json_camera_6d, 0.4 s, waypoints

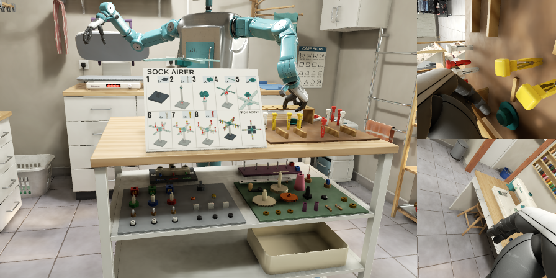R -657 -565 1843, -2 96 27, -59 21 -78, 96, tips 15 -12 123, 21 106 124, 4 106 125. L 362 -134 1382, -22 52 82, -97 -20 -13, 25, tips 15 -19 124, 15 -75 125, 6 -44 74. Base. Camera 1208, 2 -96 -27
{"right": {"position": [-0.657, -0.565, 1.843], "rotation": [0.809, 0.176, -0.561, -0.588, 0.206, -0.782], "gripper": 0.096, "thumb": [0.015, -0.012, 0.123], "index": [0.021, 0.106, 0.124], "middle": [0.004, 0.106, 0.125]}, "left": {"position": [0.362, -0.134, 1.382], "rotation": [-0.103, 0.828, -0.551, -0.971, -0.204, -0.126], "gripper": 0.025, "thumb": [0.015, -0.019, 0.124], "index": [0.015, -0.075, 0.125], "middle": [0.006, -0.044, 0.074]}, "base": [0.000, 0.000, 0.000]}

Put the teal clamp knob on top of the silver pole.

{"right": {"position": [-0.657, -0.565, 1.843], "rotation": [0.809, 0.175, -0.561, -0.588, 0.206, -0.782], "gripper": 0.096, "thumb": [0.015, -0.012, 0.123], "index": [0.021, 0.106, 0.124], "middle": [0.004, 0.106, 0.125]}, "left": {"position": [0.368, -0.129, 1.382], "rotation": [0.014, 0.852, -0.524, -0.949, -0.155, -0.276], "gripper": 0.025, "thumb": [0.015, -0.019, 0.124], "index": [0.015, -0.075, 0.125], "middle": [0.006, -0.043, 0.074]}, "base": [0.000, 0.000, 0.000]}
